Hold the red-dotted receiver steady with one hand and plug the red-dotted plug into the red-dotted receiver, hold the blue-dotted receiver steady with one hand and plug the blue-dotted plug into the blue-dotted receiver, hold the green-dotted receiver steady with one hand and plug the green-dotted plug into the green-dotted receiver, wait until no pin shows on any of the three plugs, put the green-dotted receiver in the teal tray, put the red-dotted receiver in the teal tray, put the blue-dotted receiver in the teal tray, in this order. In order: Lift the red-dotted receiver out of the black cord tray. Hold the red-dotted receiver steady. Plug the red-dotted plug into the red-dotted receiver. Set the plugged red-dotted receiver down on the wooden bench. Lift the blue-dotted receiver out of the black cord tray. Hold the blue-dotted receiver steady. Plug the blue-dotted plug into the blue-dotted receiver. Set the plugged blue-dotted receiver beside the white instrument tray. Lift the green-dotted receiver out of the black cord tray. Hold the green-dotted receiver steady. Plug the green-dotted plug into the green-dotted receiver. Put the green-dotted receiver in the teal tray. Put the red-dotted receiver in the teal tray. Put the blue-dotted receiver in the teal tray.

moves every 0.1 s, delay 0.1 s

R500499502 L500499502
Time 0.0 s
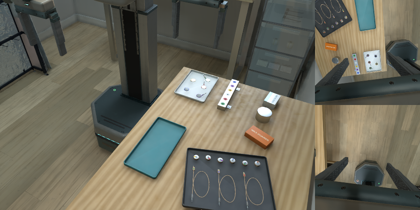C542 R408615452500600500412500548128e354577510 L532604444500600500412500548128e591556502

Re499491500
Re495481501
Re492469503
Re493464503
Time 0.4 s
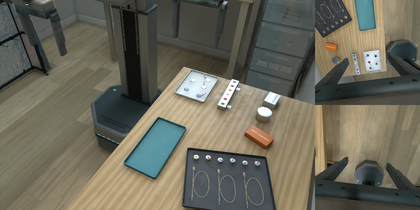C542 R408615452500600500412500548128e352573511 L532604444500600501412500548128e591556502

Re494460504
Re496458505
Re497459506
R499498501500500499460e500460506 L500499502500500500460
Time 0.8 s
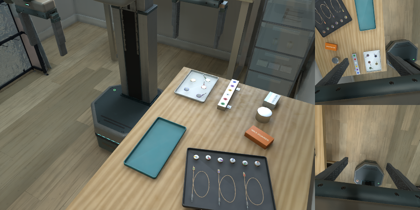C542 R408615452499600500412499548128e350563512 L532604444500600500412500548128e591556502

R504500499498500497460e499473505 L498503498501499504460
R512502495495501493460e497489503 L496508491503498510460
R525506490492501487460e493507502 L495517480504496518460
R536508485488502482460 L495526467505494525460
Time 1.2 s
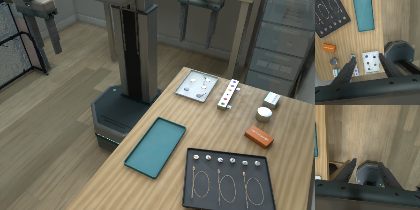C542 R411616450505600496413506548047e348553514 L531607441491600503412491546048e591556502

R545511480485502478468 L497535455503491531475
R550511478483503475500 L501543445500488533500
R552511477483503474500 L504552440497486531500
R553510477482503473500 L504559438495485528500
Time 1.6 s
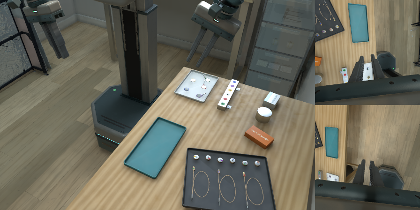C542 R424619444526595482418531547015e345560515 L530617428462592505415463538023e591558503

R552509478482503473500e493549502 L503563438498486520500
R550508479483502474500 L502563439504488511500
R547507480484502475500 L502555442510490499500
R543506481485502477500 L503542448515489487500e437578432
